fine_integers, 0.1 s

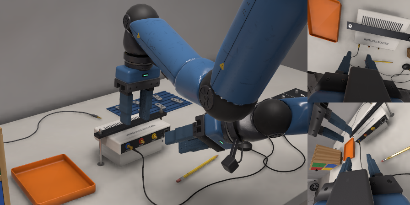R 433 116 119, 79 41 -46, 3 -77 -64, 47. L 545 150 150, 0 6 -100, 3 -100 -6, 45. Camera -246 748 611, 71 -59 -39, -63 -78 3
43259,11605,11856,-22197,3621,-10994,4742,54528,15007,14959,-30762,-491,-9,4538

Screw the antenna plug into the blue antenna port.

43228,11587,12038,-22163,3605,-11043,4742,54580,15070,14948,-30912,-502,8,4742
